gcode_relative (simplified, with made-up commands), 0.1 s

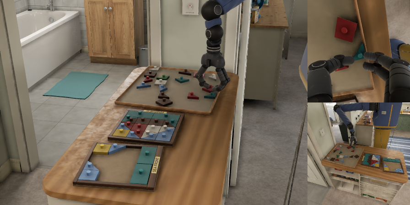R 461 -509 48, 1 0 -100, -90 44 -1, 22, tips 0 -23 159, 15 22 160, -15 22 160. Base. Camera 439 1244 777, 15 -90 -42, -99 -16 -2

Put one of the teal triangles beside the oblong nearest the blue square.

G91 G1 X0.0 Y0.1 Z-2.2 A0.0 B0.0 C0.0 S19.3
M100 (thumb) 0.0 3.0 0.0
M100 (index) 0.0 -2.4 0.0
M100 (middle) 0.0 -2.4 0.0
